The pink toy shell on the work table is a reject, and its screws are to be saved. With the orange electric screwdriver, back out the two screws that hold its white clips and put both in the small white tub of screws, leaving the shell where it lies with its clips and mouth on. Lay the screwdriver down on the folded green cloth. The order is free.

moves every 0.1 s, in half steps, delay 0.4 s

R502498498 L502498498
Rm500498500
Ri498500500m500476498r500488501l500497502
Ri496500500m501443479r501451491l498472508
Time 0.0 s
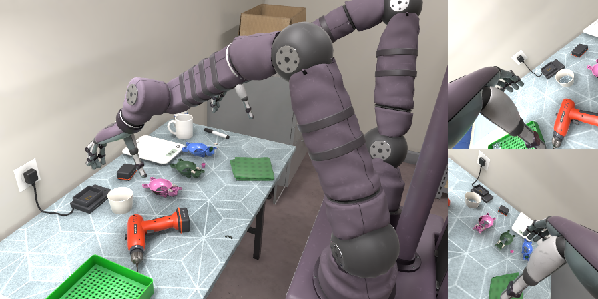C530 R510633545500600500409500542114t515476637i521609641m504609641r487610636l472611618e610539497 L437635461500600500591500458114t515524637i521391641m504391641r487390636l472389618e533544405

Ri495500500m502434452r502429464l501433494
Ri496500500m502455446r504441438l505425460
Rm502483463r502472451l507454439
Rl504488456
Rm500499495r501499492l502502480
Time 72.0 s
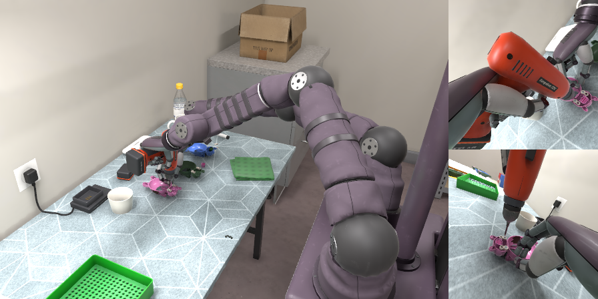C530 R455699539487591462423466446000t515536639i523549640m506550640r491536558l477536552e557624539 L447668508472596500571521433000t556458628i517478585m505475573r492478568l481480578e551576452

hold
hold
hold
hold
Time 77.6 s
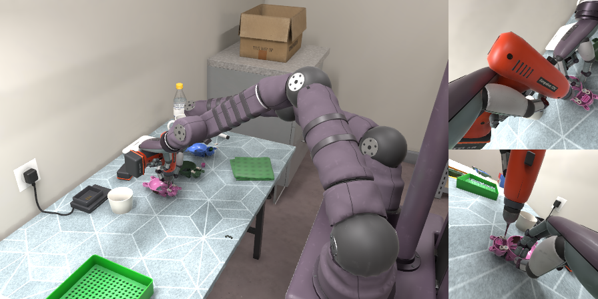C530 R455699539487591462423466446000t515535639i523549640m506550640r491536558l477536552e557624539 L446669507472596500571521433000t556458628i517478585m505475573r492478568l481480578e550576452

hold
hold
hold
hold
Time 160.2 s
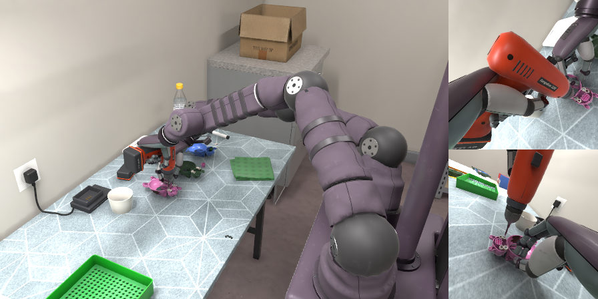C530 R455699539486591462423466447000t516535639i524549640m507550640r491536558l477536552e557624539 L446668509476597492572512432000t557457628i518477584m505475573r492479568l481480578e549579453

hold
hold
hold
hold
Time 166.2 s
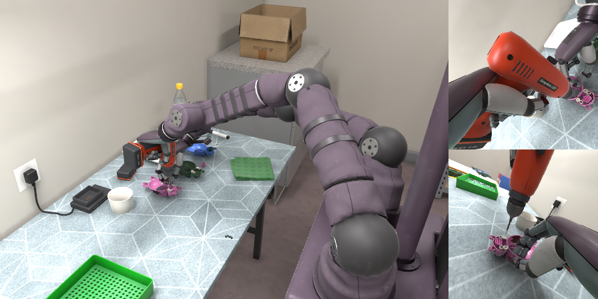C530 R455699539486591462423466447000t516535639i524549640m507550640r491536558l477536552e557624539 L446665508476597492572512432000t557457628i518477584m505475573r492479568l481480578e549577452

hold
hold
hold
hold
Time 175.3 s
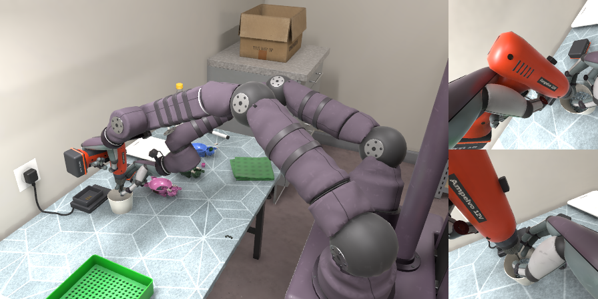C530 R420688508433561458447500585014t515527639i524557641m506556641r491532570l478532562e546607529 L409662493476597491572511432000t557456629i518477601m505475573r492479568l481480578e518582441

Rt500504500i499495500m500495500
Rt500501500i499499500m500500499
Rt500507498i499498499m500497498r500500499l500500499
Rt501514495i498495497m500494496r500500496l500500497
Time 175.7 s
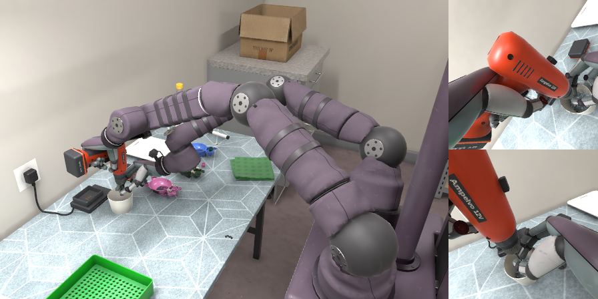C530 R420688508433561458447500585004t515531640i524550641m506550640r491532570l478532562e546607529 L409662493476597491572511432000t557456629i518477601m505475573r492479568l481480578e518582441

Rt501517494i498493496m499491496
Rr500500496l500501497
Rt501516494i499494497m499490495r500501496l500501497
R502498498t500511497i500497499m500494497l500501497
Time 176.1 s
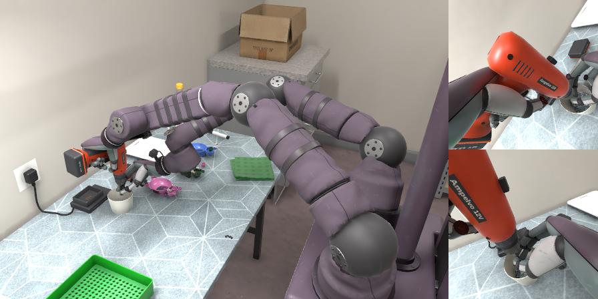C530 R420688508433561458447500585000t515533640i523547641m506548640r491532570l478532562e546607529 L409662493476597491572511432000t557456629i518477601m505475573r492479568l481480578e518582441

Rt501512496m500493497r500501497l500501497
Rt501514495i499496498r500501497l500501497
Rt500511496i499498499m500494497r500501497l500501497
Rr500501497l500501497
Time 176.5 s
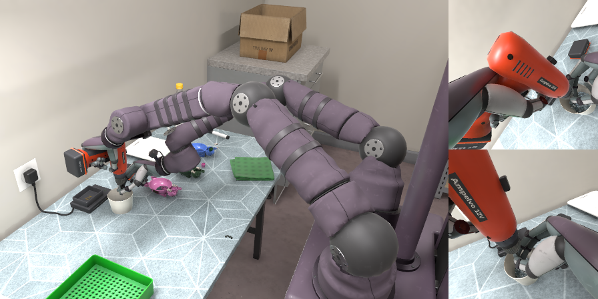C530 R420688508433562458447500585000t516535639i523544639m506547640r491532564l478533558e546607529 L409662493476597491572511432000t557456629i518477601m505475573r492479568l481480578e518581441

Rr500501498
Rr500502498l499501499 L502492498
L502490498
L500486498
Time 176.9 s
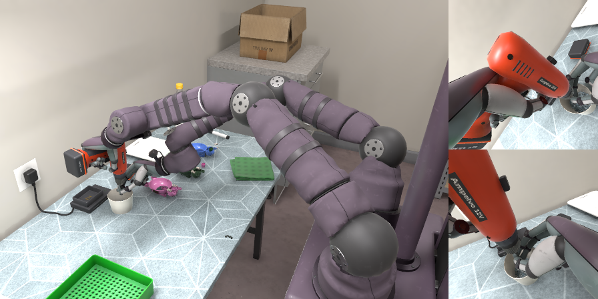C530 R420688508433562458447500585000t516535639i523544639m506547640r491534560l478534554e546607529 L409662493476597491572511432000t557456629i518477601m505475573r492479568l481480578e518582441

L499478496
L499472496
Rt500512497i499497499 L499460494
Rt500514495i499496498m499493497 L501450494
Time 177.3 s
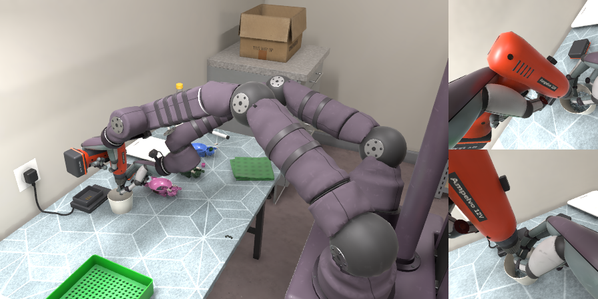C530 R420688508433562458447500585000t516535639i523544639m507547640r491536558l477535552e546607529 L409662493476597491572511432000t557456629i518477601m505475573r492479568l481480578e518581441

Rt499515495i498495498 L501448496
Ri498493497m500497499 L501456494
Rt500506498i499495498 L501470496
Rt501508498i498494497m500496499
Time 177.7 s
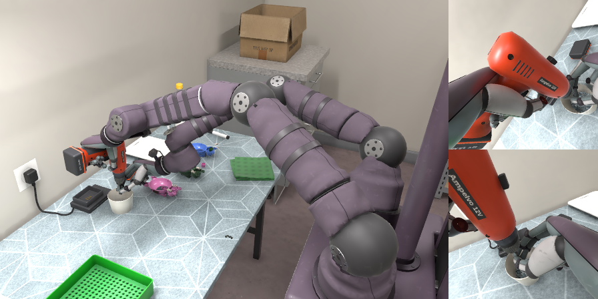C530 R420687508433561458447500585000t517535639i523545640m507546639r491536557l477535552e546607529 L409660492476597490572511432000t557456629i518477601m505475573r492479568l481480578e519581441

Rt501509497i498493497
Rm499495498
Ri497491496
Rt501509497
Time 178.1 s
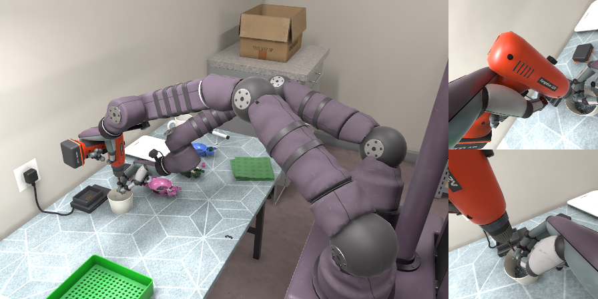C530 R420688508433561458447500585000t516543636i523544640m506542638r491536557l477535552e546607529 L409654492476597491572511432000t557456629i518477601m505475573r492479568l481480578e519578439

hold
Rt500501499i499496498m500499500r500501498l500501498
Rt499494501i500499499m500503502
Ri500500499r500500502l501499501
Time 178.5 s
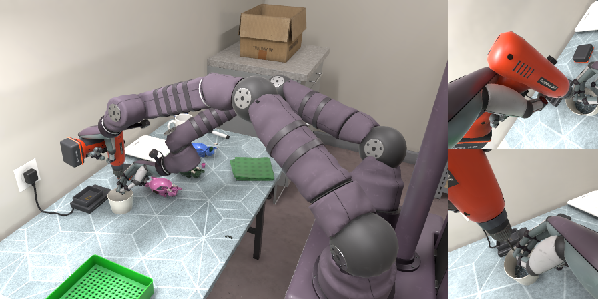C530 R420688508433561458447500585000t516544637i524545641m505542638r491536557l477535552e546607529 L409653492476597491572511432000t557456629i518477601m505475573r492479568l481480578e519578439

Rt499495501m500503502r500498504l501498504
Rt499495501i500499500r500498505l501498505
Ri500499500m500503502r500498504
Rt499495501l500499502
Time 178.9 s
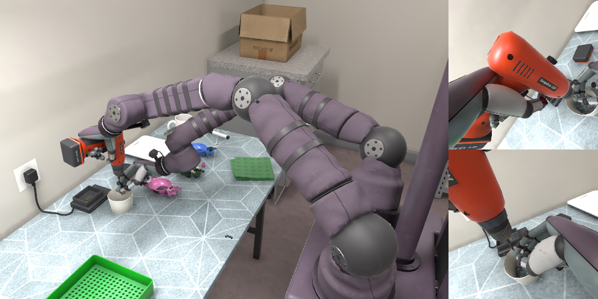C530 R420688508433561458447500585000t515543637i524546641m505542638r491537556l477536551e546607529 L409653492476597491572511432000t557456629i518477601m505475573r492479568l481480578e519578439

Rt499495501
Ri500501500r500500501
Rt499495501m500504502
hold
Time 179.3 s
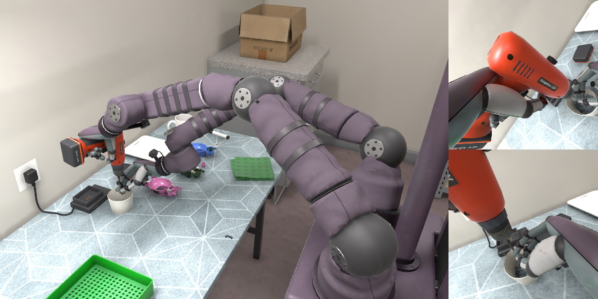C530 R420688508433561458447500585000t516542637i525546641m505543639r491535561l478534555e546607529 L409653492476597491572511432000t557456629i518477601m505475573r492479568l481480578e519578439

Rt499494501i500501500m499506503r500500501l500500501
Rt499489501i502507500m499510502r500499503l500499503
Rt499485501i500513500m500515501r500498506l500499505
Rt500486501i500514500m501514500r500498506l500499505
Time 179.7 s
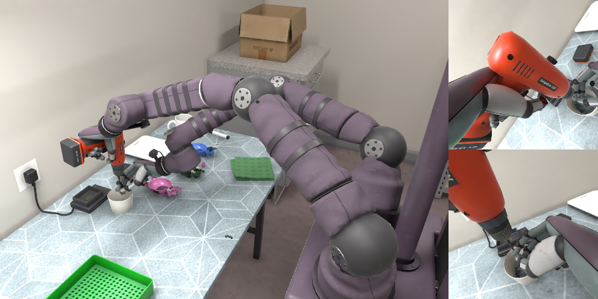C530 R420688508433561458447500585000t516540637i525547641m505543639r491534563l478533556e546607529 L409653492476597491572511432000t557456629i518477601m505475573r492479568l481480578e519578439

Rt500492501i499509500
Ri499503500m501503500
hold
Rt500501501m501499500
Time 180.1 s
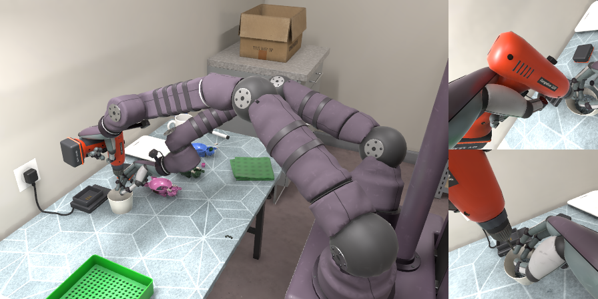C530 R420688508433561458447500585011t515529638i526554641m504555642r491533566l478532559e546607529 L409653492476597491572511432000t557456629i518477601m505475573r492479568l481480578e519578439

Rm500499499
Rm500499499
Rt500501500i499499499m500499499
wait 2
R508488503
R517478508500498500500
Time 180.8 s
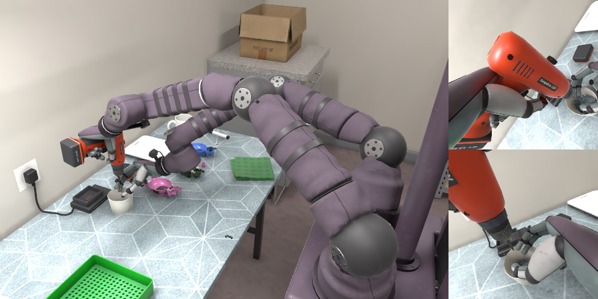C530 R420688508433561458447500585025t515522640i524562641m506562640r491532570l478532562e546607529 L409653492476597491572511432000t557456629i518477601m505475573r492479568l481480578e519578439

R531466518504494501500
R542460529508486503500
R552460542515472504500
R557468551523458505500 L504494499
R558482555529444508500 L514494502
R558498557536434509500 L527494507
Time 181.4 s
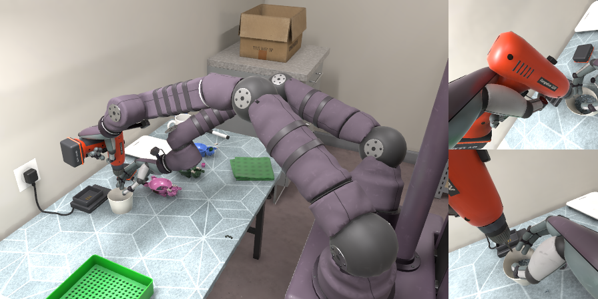C530 R422686509433561458446500584024t515522640i524561640m506562640r491532570l478532562e548605530 L409653492476597491572511432000t557456629i518477601m505475573r492479568l481480578e519578439

R556508557540428511500 L550494516
R556512557542424511500 L572492525
R554514558544424510500 L597494532
R554512558544422510500 L614494538502500498500
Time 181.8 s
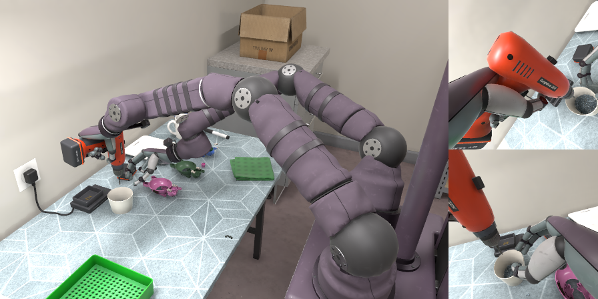C530 R430681516440564453432490573024t515522640i524561640m506562640r491532570l478532562e557599535 L409653492476597491572511432000t557456629i518477601m505475573r492479568l481480578e519578439

R554512558542422511500e510552513 L626496540
R556514557542422511500e495554507 L628496542
R556514555542422511500e484552498 L620496539
R555514553542424511500e473548491 L608496536
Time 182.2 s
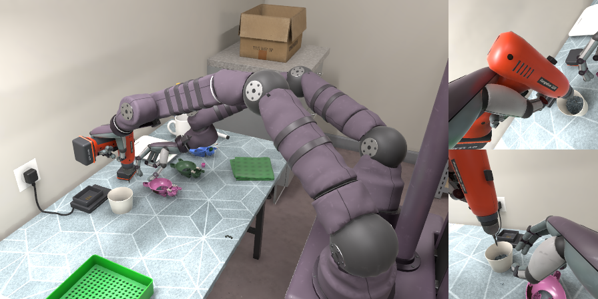C530 R438683524455572447412474539024t515522640i524561640m506562640r491532570l478532562e565604542 L418653496476597491572512432000t557456629i518477601m505475573r492479568l481480578e527574441

R551512548538430509500 L584494527
R546510542533438508500 L563494518
R536508532527450507500 L538494509501500496500
R527506521521462505500
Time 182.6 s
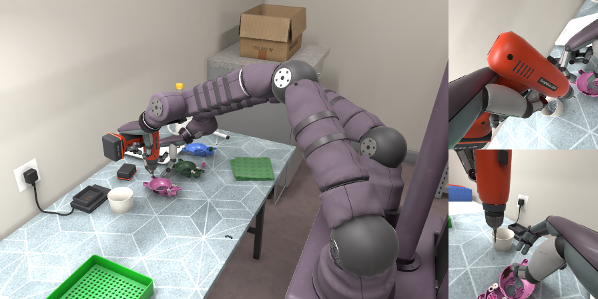C530 R447686533472582450407465494024t515522640i524561640m506562640r491532570l478532562e566612544 L437654502476597492572512432000t557456629i518477601m505475573r492479568l481480578e542570446

R518502512 L508494501502500498500
hold
R504496499502496500500
R502496498
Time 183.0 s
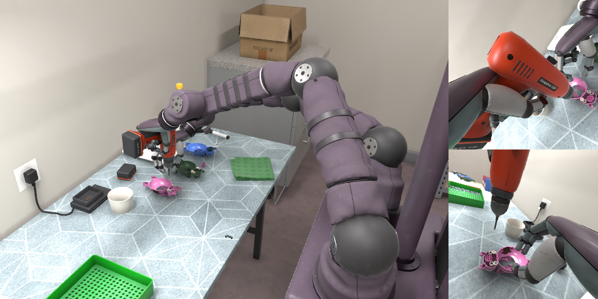C530 R455688541484590459417465456024t515522640i524561640m506562640r491532570l478532562e562617542 L448654506477597491572511432000t557456629i518477601m505475573r492479568l481480578e552570448

hold
hold
R501502496500504500500
R503508492500506500500
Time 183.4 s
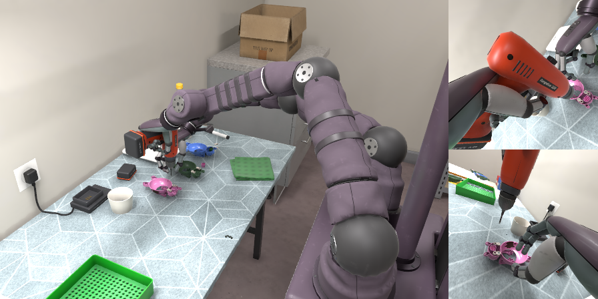C530 R457689543486591462422466447024t515522640i524561640m506562640r491532570l478532562e560618541 L449654506477597492572511432000t557456629i518477601m505475573r492479568l481480578e552570448

R503516490500510500500
R502522486500512500500
R500530484
R500534482500508500500
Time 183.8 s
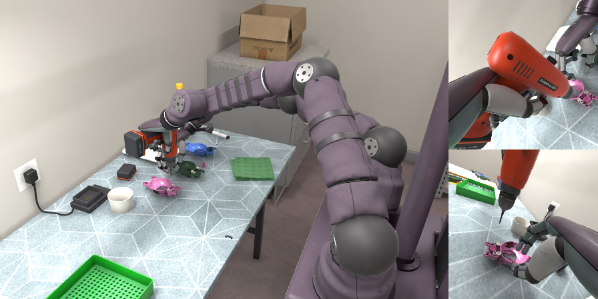C530 R457689543487591462422466447024t515522640i524561640m506562640r491532570l478532562e560618540 L449654506477597491572511432000t557456629i518477601m505475573r492479568l481480578e552570448

R498534482
R496530484502504500500
R496522486
R497516490
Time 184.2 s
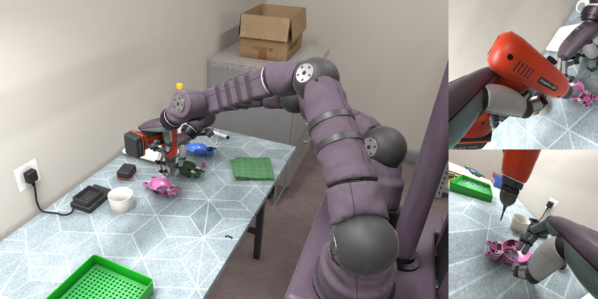C530 R457693541485591462419467451024t515522640i524561640m506562640r491532570l478532562e562618542 L449654506477597491572511432000t557456629i518477601m505475573r492479568l481480578e552570448

hold
hold
hold
hold
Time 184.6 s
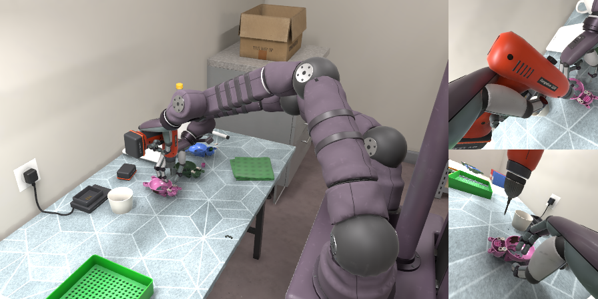C530 R456698539484592463418467453024t515522640i524561640m506562640r491532570l478532562e562620542 L449654506477597491572511432000t557456629i518477601m505475573r492479568l481480578e552570448

Rt500505500i500496500m500495500
hold
Rt500505500i500496500m500495500
Rt500504500i500496500m500495500
Rt500504500i500496500m500495500
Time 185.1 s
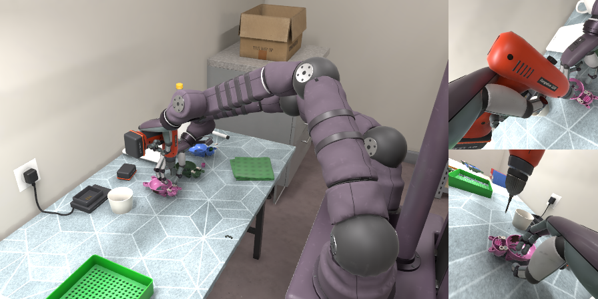C530 R456699539484592463418467453024t515522640i524561640m506561640r491532570l478532562e562620542 L449654506477597491572511432000t557456629i518477601m505475573r492479568l481480578e552570448

Rt500504500i500496500m500495500
Rt500504500i500496500m500495500
Rt500504500i500496500m500495500
Rt500501500i500496500m501500500
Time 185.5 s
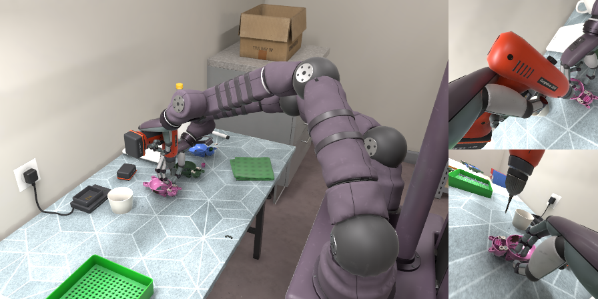C530 R456699539484592463418467453012t515529640i524556640m506554640r491532570l478532562e562620542 L449654506477597491572511432000t557456629i518477601m505475573r492479568l481480578e552570448

Rt500499500i500496501m500501500
Rt500501499i500501500m500499499
Rt501512497i499497498m499494498r500501499l500500499
Rt502520494i498494496m499490495r500500496l500500497
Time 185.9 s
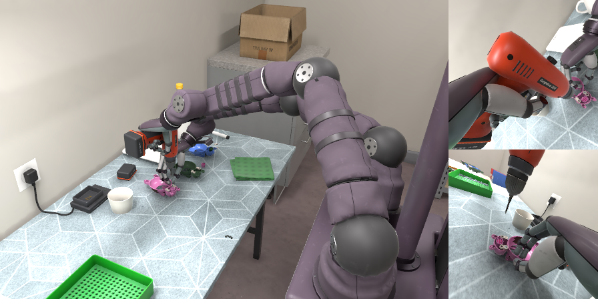C530 R456699539484592463418467453003t515532640i524551640m506549641r491532570l478532562e562620542 L449654506477597491572511432000t557456629i518477601m505475573r492479568l481480578e552570448

Ri498492496
Rt501518494i498492496m500490495r500500496l500501497
Ri498491496r500501496l500501497
Rl500501497
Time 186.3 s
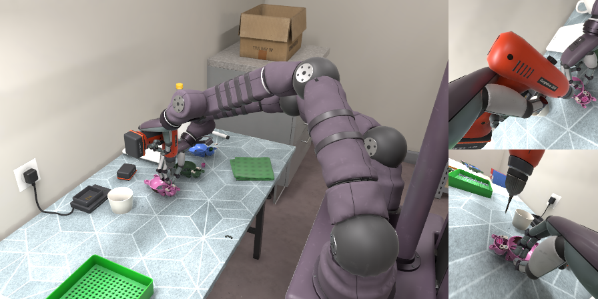C530 R456699539484592463418467453001t515534639i524549640m506549641r491532569l478532562e562620542 L449654506477597491572511432000t557456629i518477601m505475573r492479568l481480578e552570448

Rt501519493r500501497l500501497
Rm499489495r500501497l500501497
Rt501520492m499489494r500501497l500501497
Rr500501497l500501497
